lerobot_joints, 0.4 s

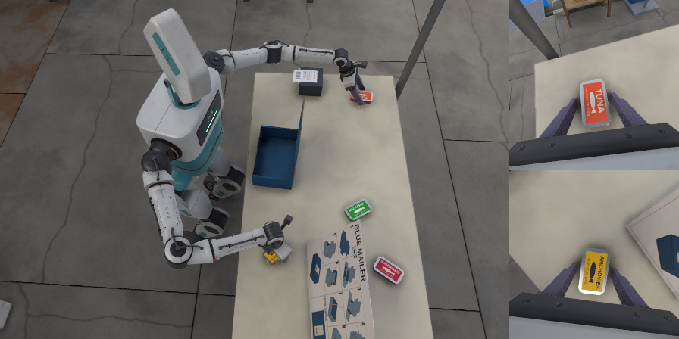R joints 84 55 -94 93 88 -77 -24, 499 -300 816, 4 8 -100, 88 -48 0, 81. L joints 58 52 -47 50 67 -58 -3, 657 563 820, 53 7 -85, 12 -99 0, 82. Torso joints 318. Base. Camera 597 -696 2208, -19 45 -87, 94 33 -3
{"right_j1.pos": 84.1, "right_j2.pos": 55.4, "right_j3.pos": -94.2, "right_j4.pos": 92.7, "right_j5.pos": 88.2, "right_j6.pos": -76.6, "right_j7.pos": -24.1, "right_grip.pos": 63, "left_j1.pos": 58.2, "left_j2.pos": 52.2, "left_j3.pos": -47.1, "left_j4.pos": 49.6, "left_j5.pos": 66.7, "left_j6.pos": -57.9, "left_j7.pos": -3.2, "left_grip.pos": 64, "t1.pos": 318.0, "forward.pos": 0.0, "left.pos": 0.0, "turn_left.pos": 0.0}

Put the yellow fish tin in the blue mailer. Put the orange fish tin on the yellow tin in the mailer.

{"right_j1.pos": 84.1, "right_j2.pos": 55.4, "right_j3.pos": -94.2, "right_j4.pos": 92.7, "right_j5.pos": 88.2, "right_j6.pos": -76.6, "right_j7.pos": -24.2, "right_grip.pos": 52, "left_j1.pos": 58.3, "left_j2.pos": 52.2, "left_j3.pos": -47.2, "left_j4.pos": 49.6, "left_j5.pos": 66.7, "left_j6.pos": -57.9, "left_j7.pos": -3.2, "left_grip.pos": 53, "t1.pos": 318.0, "forward.pos": 0.0, "left.pos": 0.0, "turn_left.pos": 0.0}
